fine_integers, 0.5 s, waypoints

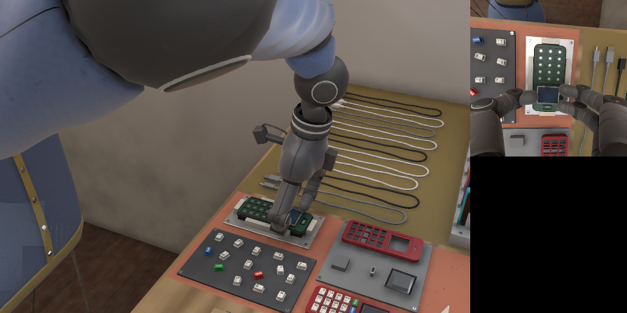R 533 246 21, -13 7 -99, 8 99 6, 32, tips 0 -29 159, 15 26 160, -15 26 160. Camera 709 -463 573, -31 80 -52, 93 37 1
53313,24646,2073,-1190,-30040,-941,3206,0,-2892,15873,1517,2565,16004,-1517,2564,15995

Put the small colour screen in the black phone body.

53296,24673,2059,-1186,-30131,-987,3978,0,-3233,15873,1517,2978,16023,-1517,2878,16013
